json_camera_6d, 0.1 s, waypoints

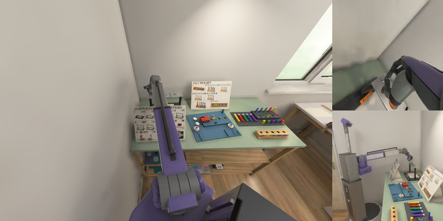R -150 -153 1060, 0 72 69, -49 -60 63, 0, tips 18 38 104, 20 56 104, 7 33 70, -7 29 65, -16 31 56. Base. Head -49 44. Camera 1667, 0 -72 -69
{"arm": {"position": [-0.150, -0.153, 1.060], "rotation": [-0.874, 0.334, -0.353, -0.487, -0.603, 0.632], "gripper": 0.000, "thumb": [0.018, 0.038, 0.104], "index": [0.020, 0.056, 0.104], "middle": [0.007, 0.033, 0.070], "ring": [-0.007, 0.029, 0.065], "little": [-0.016, 0.031, 0.056]}, "base": [0.000, 0.000, 0.000], "head": [-0.847, 0.759]}

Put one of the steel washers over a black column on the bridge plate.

{"arm": {"position": [-0.150, -0.149, 1.064], "rotation": [-0.873, 0.336, -0.353, -0.487, -0.599, 0.635], "gripper": 0.000, "thumb": [0.018, 0.041, 0.102], "index": [0.020, 0.052, 0.101], "middle": [0.007, 0.032, 0.071], "ring": [-0.008, 0.029, 0.064], "little": [-0.016, 0.031, 0.058]}, "base": [0.000, 0.001, 0.000], "head": [-0.847, 0.759]}
